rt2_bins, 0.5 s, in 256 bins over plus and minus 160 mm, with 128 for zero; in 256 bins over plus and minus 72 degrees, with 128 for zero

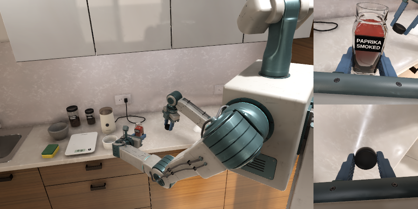R 647 -304 993, 26 -4 -96, -90 34 -26, 40. L 723 -133 994, 20 -96 -21, -98 -20 0, 41. Camera -77 692 1730, 57 -70 -43, -79 -61 -5

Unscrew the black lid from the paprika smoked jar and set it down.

0 104 94 84 133 147 89 254 114 151 158 128 128 117 181
